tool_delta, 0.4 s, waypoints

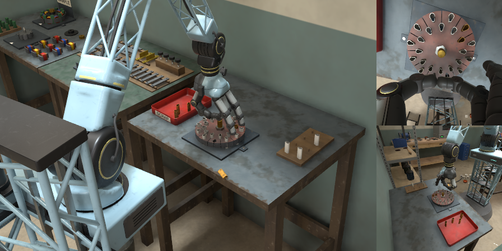R 25 888 1403, 0 100 0, 83 0 -56, 0, tips 0 -16 157, 30 97 175, 0 6 155, -30 96 175. Camera 1814, -4 54 84, 100 7 0

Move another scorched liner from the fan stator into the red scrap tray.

R389599506500501550553t500477502i500527482m500530506r500528482
